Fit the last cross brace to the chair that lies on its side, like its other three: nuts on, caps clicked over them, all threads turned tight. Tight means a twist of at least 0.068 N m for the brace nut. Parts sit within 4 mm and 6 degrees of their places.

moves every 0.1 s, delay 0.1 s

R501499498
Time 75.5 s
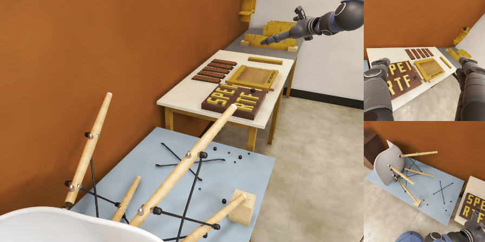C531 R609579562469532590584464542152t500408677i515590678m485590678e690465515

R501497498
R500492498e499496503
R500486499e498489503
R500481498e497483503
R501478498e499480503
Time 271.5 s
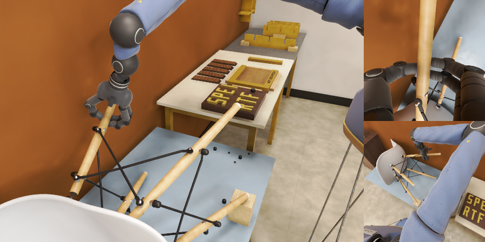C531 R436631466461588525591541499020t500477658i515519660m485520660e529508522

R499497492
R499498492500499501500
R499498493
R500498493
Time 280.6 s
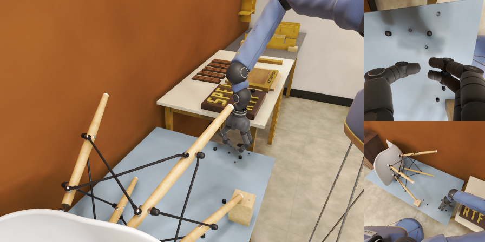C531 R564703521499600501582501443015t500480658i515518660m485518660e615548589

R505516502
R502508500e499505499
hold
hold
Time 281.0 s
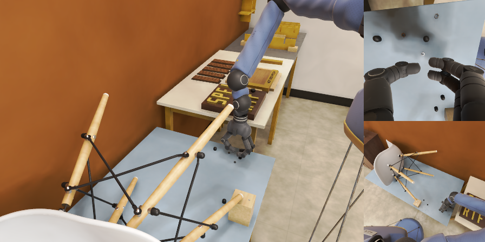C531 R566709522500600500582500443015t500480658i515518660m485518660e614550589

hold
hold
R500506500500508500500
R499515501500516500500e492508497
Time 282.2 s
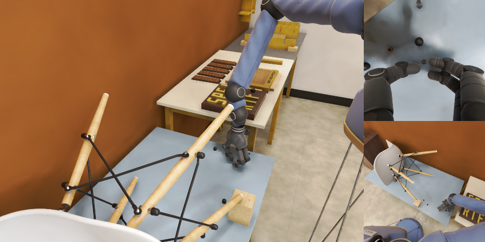C531 R565723523500600500553499415015t500480658i515518660m485518660e606557586

hold
hold
R500498500
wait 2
R500499499
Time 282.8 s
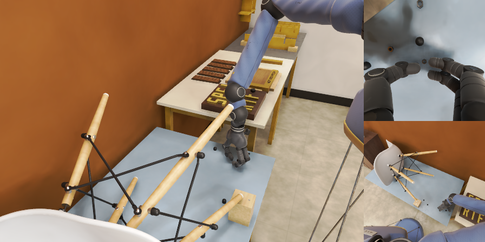C531 R565723523500600500553499415015t500480658i515518660m485518660e606557586

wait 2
R501499499
R501501499
R501503499501501500500e501506500
R500503499
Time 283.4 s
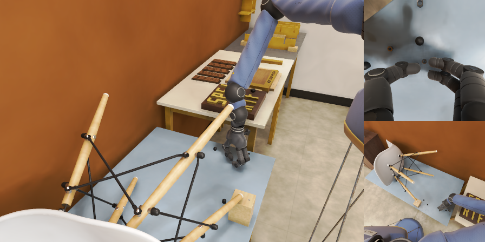C531 R565724523500600500553500415015t500480658i515518660m485518660e606558586

R501502500
R500500500e505503502
R501501500
R502501500
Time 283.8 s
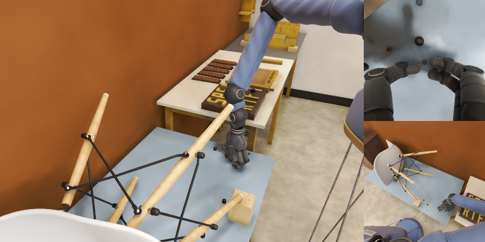C531 R565725523500600500552500415015t500480658i515518660m485518660e607560586

R501501499
R501499499
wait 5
R501498499t500500501
R501497499
hold
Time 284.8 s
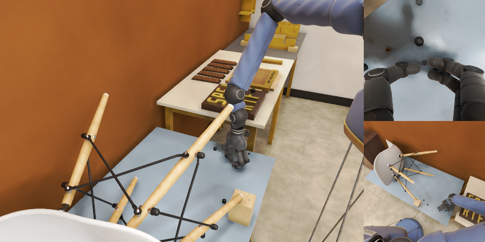C531 R565725523500600500553500415015t500480659i515517660m485518660e607560586

hold
hold
R501499500500499501500
Rt500505499i500496500m500496500
Ri500495500m500495500
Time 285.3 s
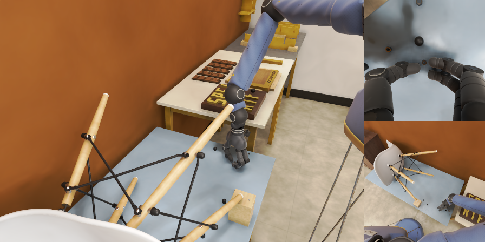C531 R565725523500600500553500415015t500480659i515517660m485518660e607559586

R500498500499500500500t500505500i500495500m500495500
Rt500504500i500495500m500495500
Rt500503500i500495500m500495500
Rt500504500i500495500m500495500
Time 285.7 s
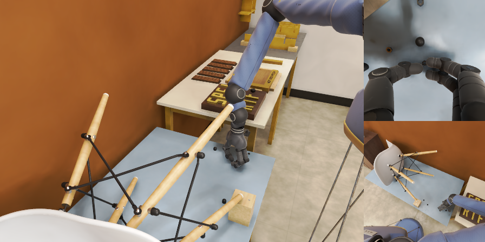C531 R564725523500600499553500415003t500486659i515512660m485512660e608559586

Rt500500499i500499499m500500499
R501499499t500502498i500498498m500500499
R501499499t500502497i500497497m500500499
R501495499t500503498m500498499
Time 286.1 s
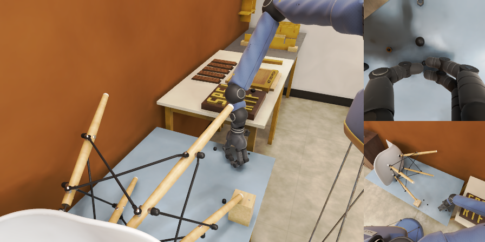C531 R565725523500600499553500415002t500486659i515512661m485510659e608559586

R501490499i500496498
R501486500m500499500
R501485500
R500489499
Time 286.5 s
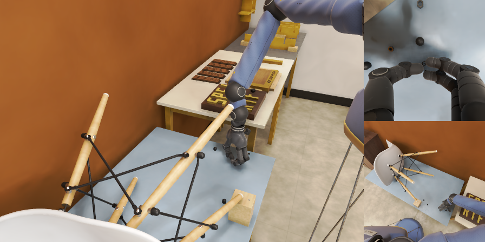C531 R565721523500600499553500415001t500487658i515512660m485508659e611557588

hold
R500498499
hold
R501497499
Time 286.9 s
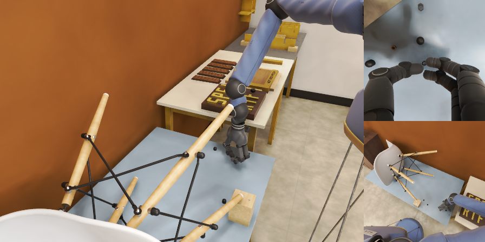C531 R565720523500600499553500415001t500487658i515512660m485508659e611557588

R500489499
R498479498
R494468493501499502500
R490459488503498504500
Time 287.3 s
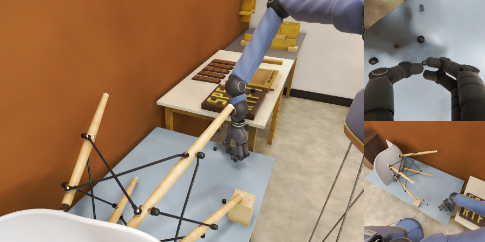C531 R563712522499600500554500416001t500487658i515512660m485508659e615555589

R482451481506496507500
R476448475508493509500
R471448470508490511500
R469450468508488511500e476497494
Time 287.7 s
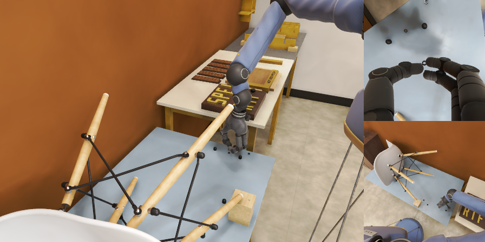C531 R555694515488599507559513420001t500487658i515512660m485508659e614552589

R467453466508487511500e465495491
R465455464508486511500
R464457463506486509500
R463457463505485507500
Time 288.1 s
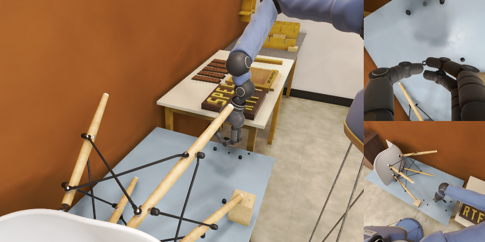C531 R538672500469594513571532437001t500487658i515512660m485508659e598550584

R462459462503484504500
R461460461503484502500e458486482
R461462460503484502500e458483480
R461463460504483503500
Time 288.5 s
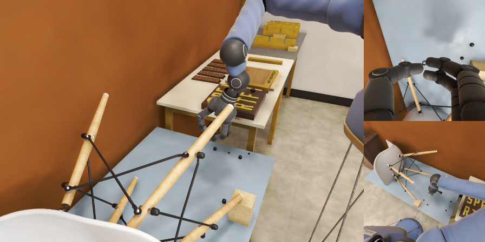C531 R524658486463592509581537454001t500487658i515512660m485508659e579545576

R461465460505483505500
R460465459505483506500
R461466459505483508500e469487478
R461467458505483509500e473489479
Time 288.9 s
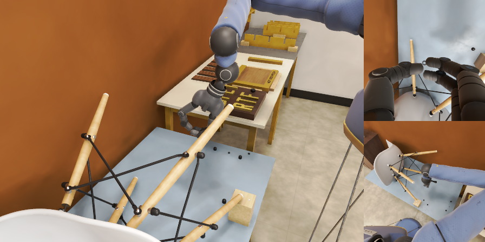C531 R506644469455589506586545477001t500487658i515512660m485508659e562539565

R460469457505483509500e473490478
R459470457505484508500e475490478
R460472457504484506500e476491478
R459472456504485504500e477490477
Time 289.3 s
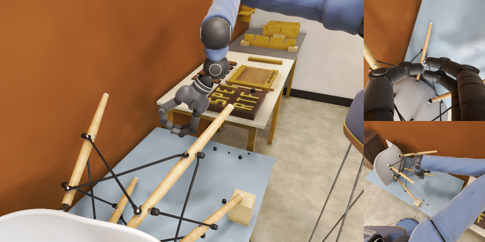C531 R488631452445583500583555502001t500487658i515512660m485508659e549533554

R459474456504485502500e476490474
R458475455505486501500e476490473
R457476454505486497500e472488465
R457479454505487491500e470486459
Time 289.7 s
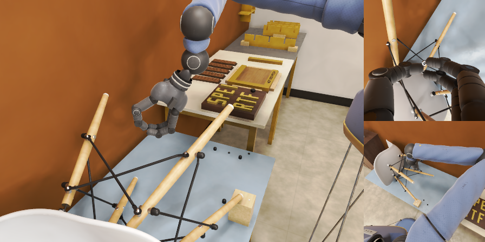C531 R470621433444583494580555523001t500487658i515512660m485508659e536527539

R457481454505488486500e468484451
R457483456505489482500
R462487459505491481500
R465490462505493482500
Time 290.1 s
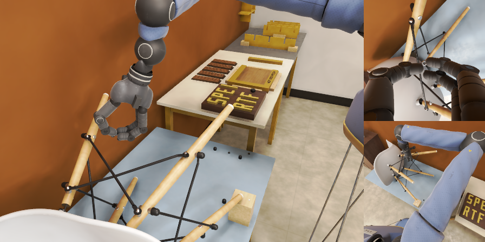C531 R452614415466594493585534541001t500487658i515512660m485508659e522520515

R468494465505494484500
R470499467504496486500
R472504468503499488500
R473509469503500490500e482504427
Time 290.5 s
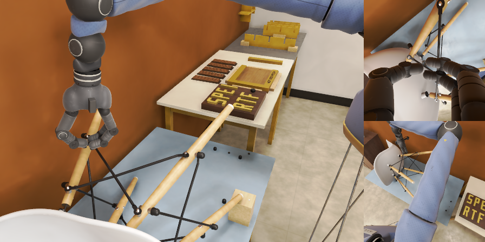C531 R439613401490599497587510549001t500487658i515512660m485508659e511518486

R477517473503500493500t500502499i500495497e488500434
R482523478502500496500e493497445
R490522488e497497467
R496518495e499498483
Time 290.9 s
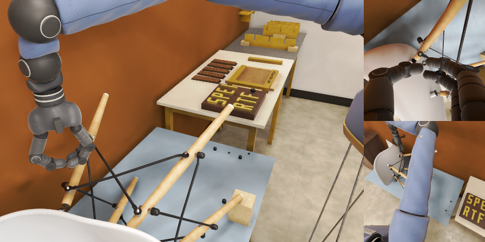C531 R430622390501600500587499549001t500486659i515512660m485508659e508517463

R500510500e500499495
Re499502496
hold
hold
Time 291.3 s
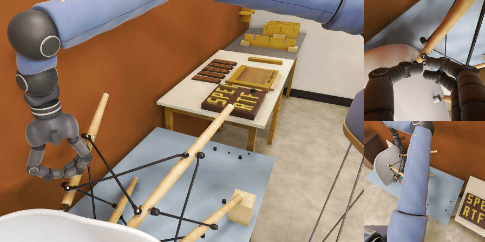C531 R429626390500600500587500549001t500486659i515512660m485508659e508516463

hold
hold
hold
R503499499
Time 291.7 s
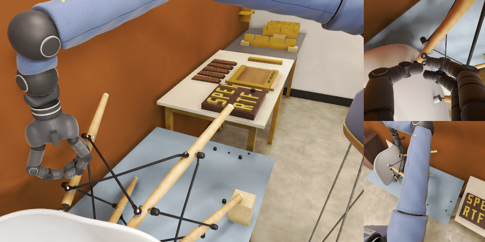C531 R429626390500600500587500549001t500486659i515512660m485508659e508516463

hold
hold
hold
R501507499e499503493
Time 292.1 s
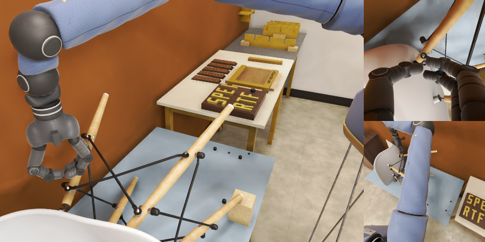C531 R429626390500600500587500549001t500486659i515512660m485508659e508516463

R500517499e499502490
R500522498
R500519498
R501512499
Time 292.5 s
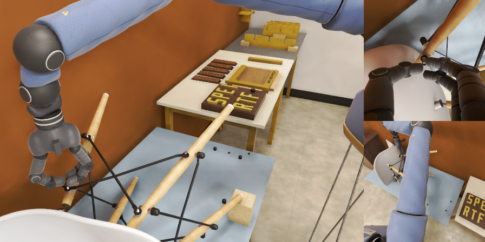C531 R429634389500600500587500549001t500486659i515512660m485508659e507518461

hold
hold
R502498499
hold
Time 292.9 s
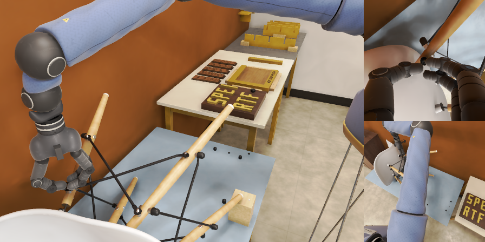C531 R429635390500600500587500549001t500486659i515512660m485508659e507518461

hold
R501500498
hold
R502500499
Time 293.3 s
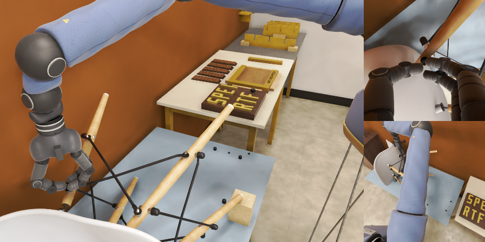C531 R429636389500600500587500549001t500486659i515512660m485508659e507519461

R501500500
hold
R501500499
R502500499
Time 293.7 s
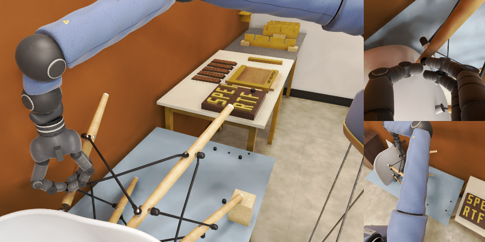C531 R429636389500600500587500549001t500486659i515512660m485508659e507519461

R502501499
hold
R501498499
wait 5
R501498499500503500500
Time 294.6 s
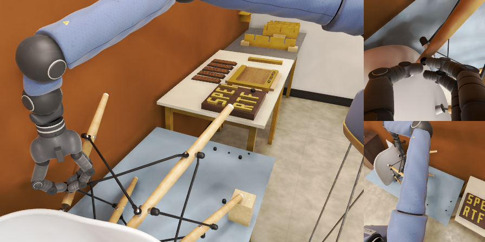C531 R429636389500600500587500549001t500486659i515511660m485508659e507519461

R501498499500510500500t500504498i500494497m500498499
R500499498500528500500t500506498i500493497
R498499498500545500500m500498499
R498499498500552499500t500506497m500498499
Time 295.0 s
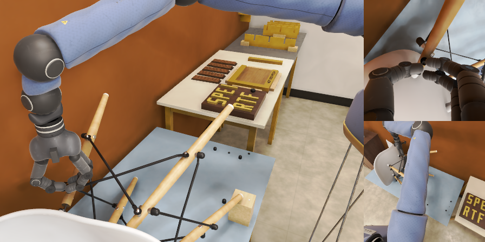C531 R428636389500600500599500513000t500487659i515512661m485507658e507523462

R498499499500552499500i500492496
R498500499501552500500
R498499500501552500500m500499500e498517494
R499499500500552500500
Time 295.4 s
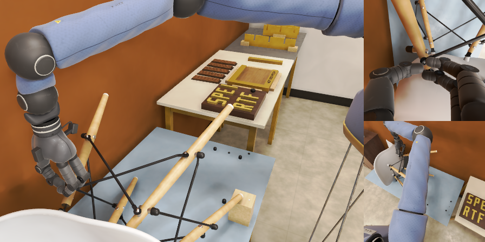C531 R427636389500600500581500441000t500487659i515512661m485505658e506530461

R499499501500553500500
R500499502500552500500
R500499502500551500500e499513497
R501499502500550500500
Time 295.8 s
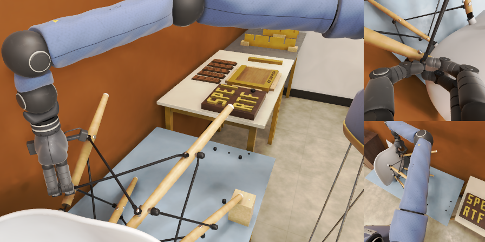C531 R426636391500600500518500402000t500487659i515512661m485505658e505535463

R501499502500550500500e499506497
R502499502500550500500e501502497
R502499501501549500500e500500497
R503500501500545500500t500506497i500494497e500502498
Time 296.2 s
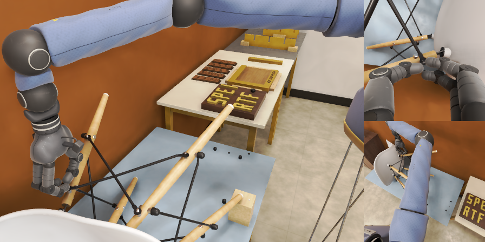C531 R426637392500600500449500414000t500487659i515511660m485505658e505536464

R502498500500529500500t500501499i500498499
R502498500500512500500t500499500i500501500m500501500e500497497
R502498499500503500500t500497500i500503500m500503500
Rt500496500i500505500m500504500
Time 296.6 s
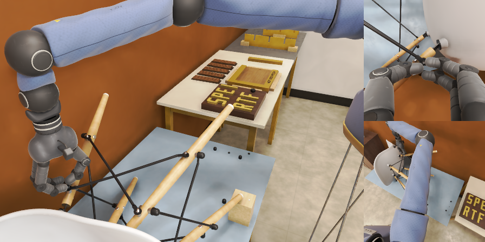C531 R426637392500600500427500431000t500486660i515512660m485506658e506535465

Rt500496500m500504500
Rt500498500m500505501
R501499499500496500500m500505502
R501499498500479500500t500501499i500499500m500504502e500491492
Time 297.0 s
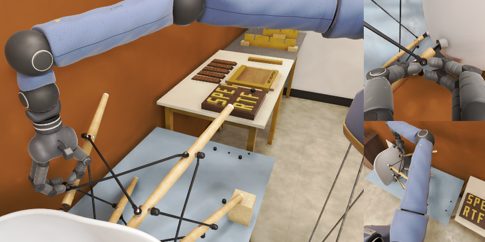C531 R426637392500600500429500430009t500482660i515516660m485511658e506535465

R501499497499460500500m500503501
R502497497498451500500m500502501
R503499497498449499500
R502498498499449499500e500489485
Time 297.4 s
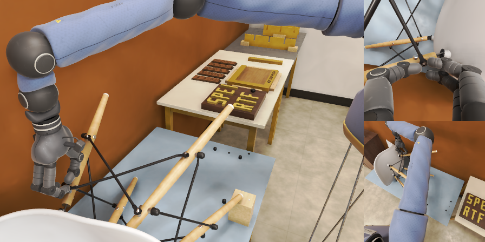C531 R426637391501600498485498401009t500483659i515515660m485514660e506529463

R503498497499448499500
R503498498499448499500
R504498498499448499500
R503498499500449499500e501487478
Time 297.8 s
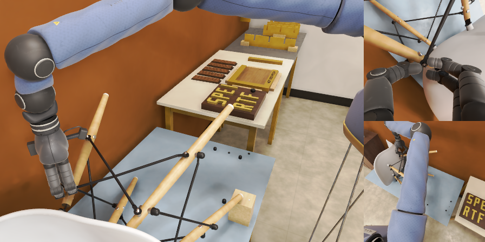C531 R427637390505600499564496424009t500483659i515514660m485514660e506523459

R503498500500448498500
R502498500501448498500
R502499501501448499500
R502498500501447499500e505482479
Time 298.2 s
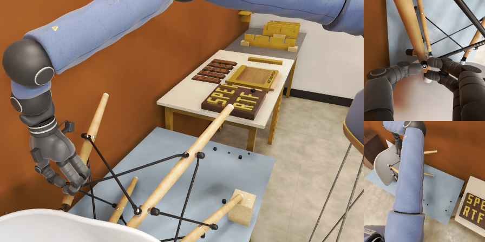C531 R428637391506600504598495480009t500483659i515514660m485514660e507516450

R502498501501445499500
R501497500501444499500
R500498500501444500500
R500499500502443501500
